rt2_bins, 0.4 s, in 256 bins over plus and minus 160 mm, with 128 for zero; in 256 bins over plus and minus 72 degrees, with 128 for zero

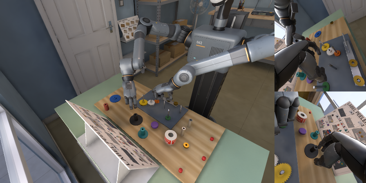R 674 -151 108, 0 0 -100, 67 74 0, 34, tips 17 22 123, 26 73 125, 6 72 124, -13 40 67. L 543 -48 114, 0 -1 -100, -42 91 -1, 28, tips 17 -16 109, 27 -76 109, 6 -44 73, -13 -40 65. Base. Camera 1032 288 662, -52 -57 -64, -70 71 -6

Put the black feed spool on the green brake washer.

0 135 139 121 128 128 128 159 128 125 128 128 129 128 128 129 128 128 127 129 163 196 135 128 128 137 180 128 128 128 128 128 128 128 128 129 128 128 128 128 128 128
